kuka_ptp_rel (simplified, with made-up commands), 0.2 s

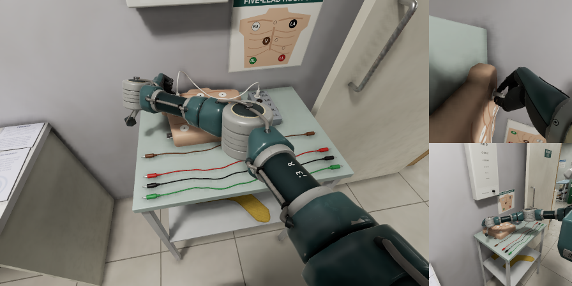R joints 77 -4 -87 48 16 -75 25, 756 21 67, 30 -73 -62, 93 37 2, 3, tips 14 34 124, 16 58 126, 7 45 62, -10 43 56, -22 42 51. Torso joints 611. Base. Head -10 50. Camera 131 -14 528, 63 -11 -77, -17 -99 0

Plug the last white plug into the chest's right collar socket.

GRIP(4.7)
SET_thumb({thumb_x 0.0, thumb_y -2.7, thumb_z -0.3})
SET_index({index_x -0.2, index_y 1.7, index_z -0.1})
